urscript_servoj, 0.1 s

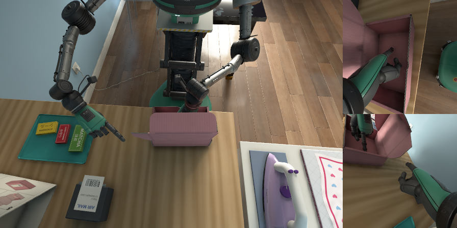R joints 65 47 -62 62 109 -54 -59, 619 -262 907, 10 14 -98, 56 81 17, 0, tips 31 83 87, 27 144 97, 5 40 64, -10 37 59, -20 33 59. L joints 45 14 -45 81 38 -93 -5, 483 57 835, -32 33 -89, -61 64 46, 0, tips 32 -83 88, 27 -147 93, 5 -40 64, -10 -37 59, -21 -38 54. Torso joints 294. Base. Camera 861 28 1551, -47 -6 -88, -10 99 -2
servoj([1.1282, 0.8250, -1.0895, 1.0887, 1.9031, -0.9495, -1.0211]) # right
rq_move(255) # right
set_thumb([0.031, 0.083, 0.087]) # right
set_index([0.027, 0.144, 0.097]) # right
set_middle([0.005, 0.040, 0.064]) # right
set_ring([-0.010, 0.037, 0.059]) # right
set_little([-0.020, 0.033, 0.059]) # right
servoj([0.7873, 0.2468, -0.7925, 1.4171, 0.6718, -1.6159, -0.0810]) # left
rq_move(255) # left
set_thumb([0.032, -0.083, 0.088]) # left
set_index([0.027, -0.147, 0.093]) # left
set_middle([0.005, -0.040, 0.064]) # left
set_ring([-0.010, -0.037, 0.059]) # left
set_little([-0.021, -0.038, 0.054]) # left
set_torso([0.294])
set_base([0.000, 0.000, 0.0000])

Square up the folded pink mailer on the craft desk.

set_index([0.027, 0.143, 0.096]) # right
set_little([-0.020, 0.036, 0.056]) # right
servoj([0.7835, 0.2454, -0.7949, 1.4085, 0.6686, -1.6057, -0.0844]) # left
set_index([0.027, -0.146, 0.094]) # left
set_middle([0.006, -0.040, 0.064]) # left
set_ring([-0.011, -0.036, 0.059]) # left
set_base([0.000, 0.000, -0.0002])
